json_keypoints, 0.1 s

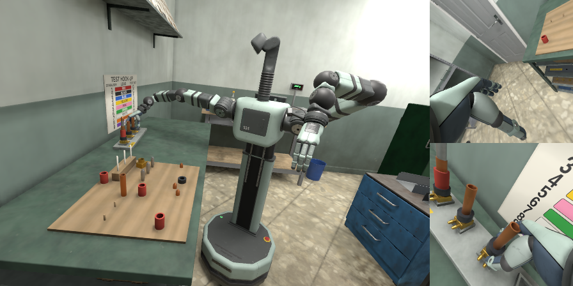R 270 -766 64, 21 24 -95, 75 -66 0, 41, tips 13 13 105, 19 65 105, 5 66 105, -8 34 55. L 505 266 242, 0 0 -100, -100 0 0, 81, tips 13 10 103, 18 -89 104, 3 -89 105, -11 -90 102. Base. Camera 1087 291 455, -83 -44 -34, -50 86 11
{"right": {"points": [244.7, -794.6, 177.1, 247.4, -745.6, 63.5, 293.0, -785.5, 63.5], "thumb": [12.7, 12.5, 104.5], "index": [19.4, 65.4, 105.2], "middle": [5.5, 65.9, 105.0], "ring": [-8.1, 33.7, 55.4]}, "left": {"points": [504.8, 265.4, 362.3, 454.3, 265.5, 242.4, 554.9, 265.5, 242.3], "thumb": [12.6, 10.3, 103.3], "index": [17.7, -89.0, 104.3], "middle": [3.4, -89.5, 105.3], "ring": [-10.6, -90.1, 102.1]}, "base": [0.0, 0.0, 0.000]}

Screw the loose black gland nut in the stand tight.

{"right": {"points": [250.3, -797.3, 177.7, 249.6, -749.7, 64.0, 295.1, -782.6, 63.9], "thumb": [12.7, 16.0, 104.5], "index": [19.4, 62.4, 105.2], "middle": [5.5, 62.9, 105.0], "ring": [-8.1, 33.7, 55.7]}, "left": {"points": [504.8, 265.8, 362.2, 454.3, 265.9, 242.3, 554.9, 265.9, 242.2]}, "base": [0.2, 0.1, 0.000]}
